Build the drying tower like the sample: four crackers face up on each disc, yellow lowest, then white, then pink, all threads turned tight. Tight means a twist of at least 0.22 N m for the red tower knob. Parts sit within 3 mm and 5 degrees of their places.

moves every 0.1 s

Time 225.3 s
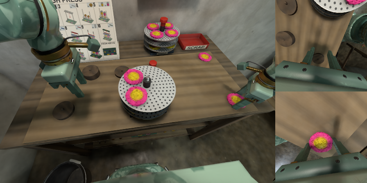C556 R607601306500600500561500579073e638537241 L453572300500600500513500401044e386525275 E493556

R500500499500500500497
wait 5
R500493500
R497486500
R487480499
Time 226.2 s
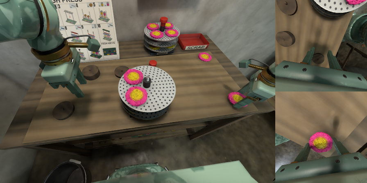C556 R606598306500600500561500579073e638537241 L453572300500600500513500401044e386525275 E493556

R474477497
R461475496
R452475495
R444475495
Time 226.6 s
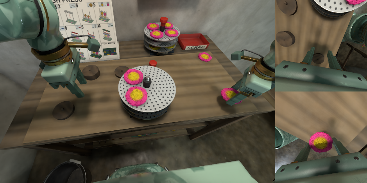C556 R589588305500600501561499579073e637534248 L453572300500600500513500401044e386525275 E493556

R440475494
R439476494e483477549
R438477494e475472553
R438479494
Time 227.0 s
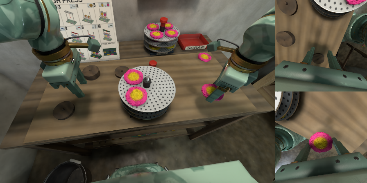C556 R564578303501600501561499579073e630526268 L453572300500600500513500401044e386525275 E493556

R436480494
R435482494
R436484494
R439487494
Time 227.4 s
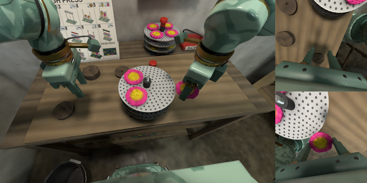C556 R537571300501600501561499579073e612517290 L453572300500600500513500401044e386525275 E493556

R445490495
R454496496
R464501497
R479507499
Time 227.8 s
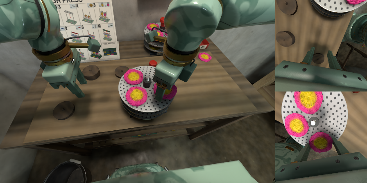C556 R520570299500600500561500579073e593514302 L453572300500600500513500401044e386525275 E493556

R492512499
R499509500
hold
R500500500
hold
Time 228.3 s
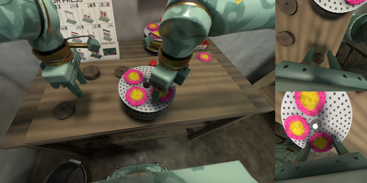C556 R519573299500600500561500579073e591516304 L453572300500600500513500401044e386525275 E493556

hold
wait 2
R501501500
R501503500
R501503500
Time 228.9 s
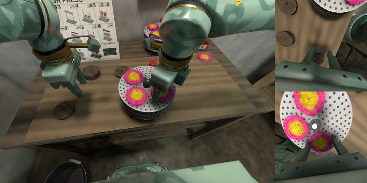C556 R519574299500600500561500579073e592517304 L453572300500600500513500401044e386525275 E493556

R500503500
hold
R500500499500500500512
hold
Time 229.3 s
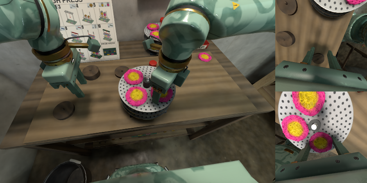C556 R519575299500600500561500579075e592517304 L453572300500600500513500401044e386525275 E493556

hold
hold
hold
R500494500
R502488501500501500500
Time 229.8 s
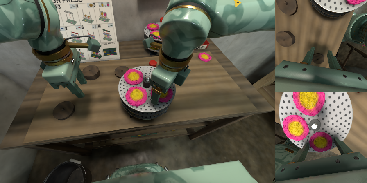C556 R520573299500600500561500579085e592517303 L453572300500600500513500401044e386525275 E493556

R508486507500504500500
R515488514500509500500
R524493524501513500500
R530497531501517500500
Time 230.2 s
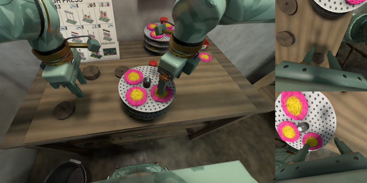C556 R527569307499600501572500570085e598515300 L453572300500600500513500401044e386525275 E493556

R536500537501520501500
R540504541502522501500
R543507544502525501500
R544510546502527500500e519507486
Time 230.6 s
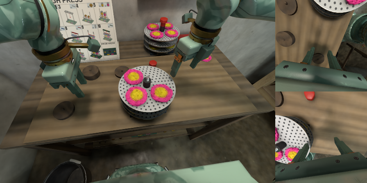C556 R544571324498600502591501542085e609518293 L453572300500600500513500401044e386525275 E493556

R545513547503528500500e514507489
R545514547503529500500
R545515546503529500500
R545517546504529499503
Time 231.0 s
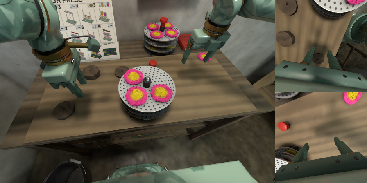C556 R563578344499600506600501502085e614522289 L453572300500600500513500401044e386525275 E493556

R544518546504528499500
R544518546503528499500
R543518545503526499500
R542518544503524499500
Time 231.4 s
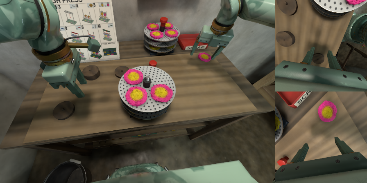C556 R579584360503600509595500468088e612527292 L453572300500600500513500401044e386525275 E493556

R538516540503521499500
R535515536502519498500
R528513529502515498500
R521510523502511499500
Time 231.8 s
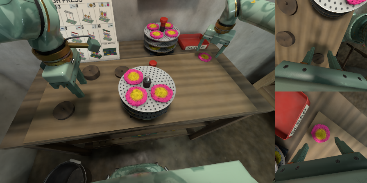C556 R595591376507599509581500442088e603531299 L453572300500600500513500401044e386525275 E493556

R511505513501506500500
hold
R499499501501500499500
hold
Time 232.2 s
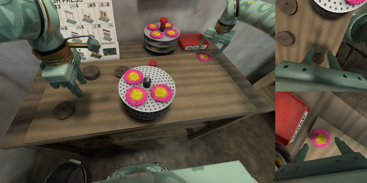C556 R597592378507599509579500439088e600532301 L453572300500600500513500401044e386525275 E493556

hold
hold
hold
R501509501500500500497
R501519502
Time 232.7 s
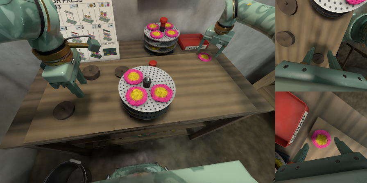C556 R597595379508599510579500439085e599533301 L453572300500600500513500401044e386525275 E493556

R501523502500500500497
R501518501
R500510500
hold
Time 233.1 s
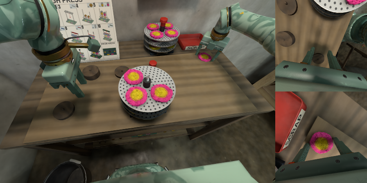C556 R598601379508599510579500439082e597537302 L453572300500600500513500401044e386525275 E493556

hold
R500499499500500500497
hold
R500499499500500500497
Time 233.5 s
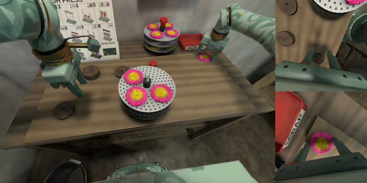C556 R598601379508599510579500439076e598537302 L453572300500600500513500401044e386525275 E493556

hold
R500499500500500500497
hold
R500500499500500500497
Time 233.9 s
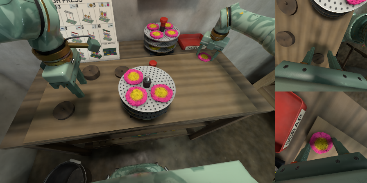C556 R598601379508599510579500439072e597537302 L453572300500600500513500401044e386525275 E493556

R500500499
R500500499500500500497
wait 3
R500493500
R498486498
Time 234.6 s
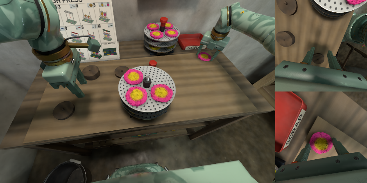C556 R597600379508599509579500439071e597537302 L453572300500600500513500401044e386525275 E493556

R490480492
R480478484
R470477477
R462476471
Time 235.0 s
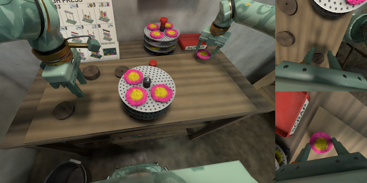C556 R588591372508599510579500439071e604531299 L453572300500600500513500401044e386525275 E493556

R456476467
R452476464
R450477462
R449478462
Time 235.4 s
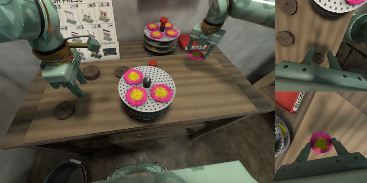C556 R568581358508599510579500439071e608526295 L453572300500600500513500401044e386525275 E493556

R447480461
R448481461e488487507
R447482461e484485509
R447483460e481488511
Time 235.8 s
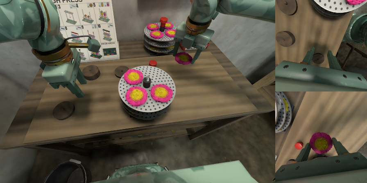C556 R546574342508599510579500439071e604521297 L453572300500600500513500401044e386525275 E493556

R448485461
R449487463
R452490465
R457493468
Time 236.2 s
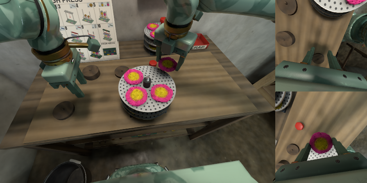C556 R526569327508599510579500439071e593517303 L453572300500600500513500401044e386525275 E493556

R464498473
R472502480
R485509488
R495512495
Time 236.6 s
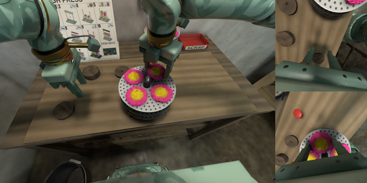C556 R517571320508599510579500439071e584518307 L453572300500600500513500401044e386525275 E493556

R500509499
R500503500
hold
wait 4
R500501500
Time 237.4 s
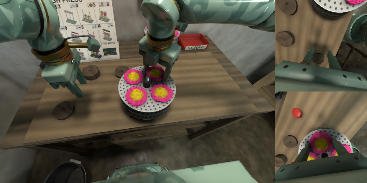C556 R516573320507599510579500439071e584519307 L453572300500600500513500401044e386525275 E493556

R501503500
R501504500
R501503500
hold
